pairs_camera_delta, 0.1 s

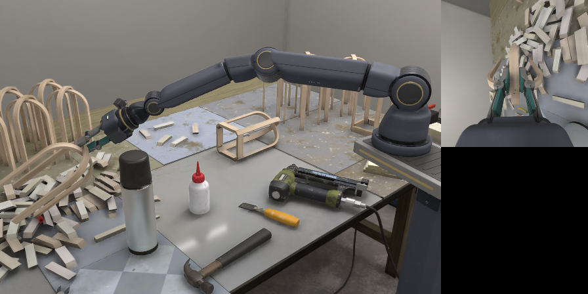R -360 -2 1195, -85 48 22, 49 57 66, 17. Camera 736, -1 -90 -44

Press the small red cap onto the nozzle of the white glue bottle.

position x=+2 y=-3 z=+1 rotation rx=-0.1 ry=+0.0 rz=+0.1 grip=-16
